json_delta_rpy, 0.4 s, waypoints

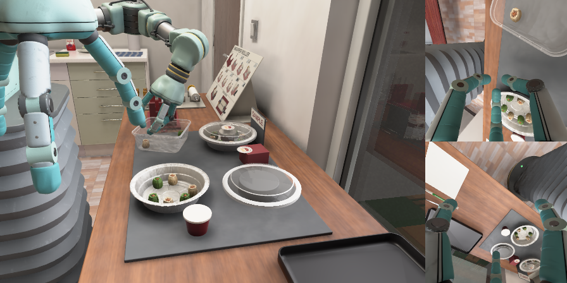R 270 -362 313, 0 0 -100, 0 100 0, 142, tips 0 -82 147, 71 41 147, -71 41 147. L 387 112 130, -49 1 -87, 76 51 -42, 23, tips 0 20 146, 17 -10 147, -17 -9 147. Base. Camera 331 -656 425, 27 87 -41, 96 -29 2

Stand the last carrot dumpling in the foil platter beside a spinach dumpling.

{"right": {"position": {"x": -0.1, "y": 1.6, "z": 0.5}, "rotation": {"roll": -0.1, "pitch": 0.0, "yaw": 0.0}}, "left": {"position": {"x": 6.5, "y": 68.4, "z": -0.2}, "rotation": {"roll": 9.4, "pitch": 5.9, "yaw": 24.9}, "grip": 0.18, "thumb": {"thumb_x": 0.0, "thumb_y": 0.5, "thumb_z": 0.0}, "index": {"index_x": 0.9, "index_y": -0.7, "index_z": 0.0}, "middle": {"middle_x": -0.9, "middle_y": -0.3, "middle_z": 0.0}}}
